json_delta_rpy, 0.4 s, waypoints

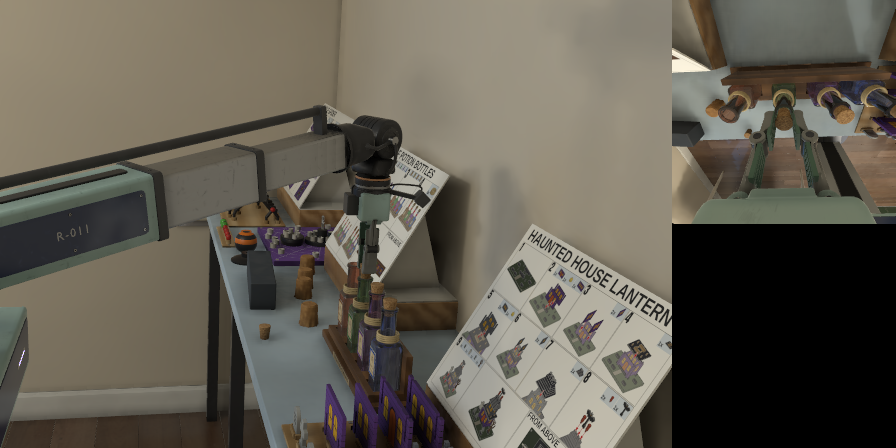R 705 411 992, 0 0 -100, 0 -100 0, 21. Base. Camera 315 -989 1429, 22 94 -25, 98 -21 5

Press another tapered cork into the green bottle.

{"arm": {"position": {"x": 0.0, "y": 0.0, "z": -18.3}, "rotation": {"roll": 0.0, "pitch": -0.1, "yaw": 0.0}, "grip": 0.11}, "base": {"forward": 0.0, "left": 0.2, "turn_left": 0.0}}
